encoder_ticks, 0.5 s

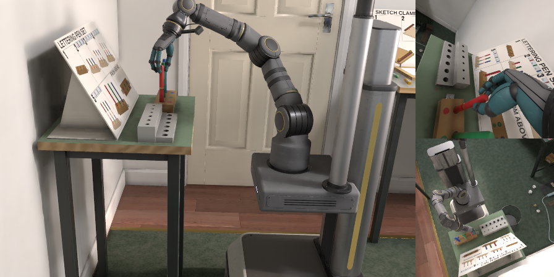R joints 71 45 102 69 -26 81 -35, 490 -29 140, 3 3 -100, 63 77 4, 20, tips 12 22 104, 18 54 105, 3 55 106. Torso joints 266. Base. Camera 371 1404 472, -2 -93 -37, -100 1 4
2851,2563,3212,2834,1754,2969,1646,20,12,22,104,18,54,105,3,55,106,266,0,0,2048

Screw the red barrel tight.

2834,2590,3211,2832,1733,2986,1632,25,12,21,104,18,58,105,3,58,106,266,0,0,2048
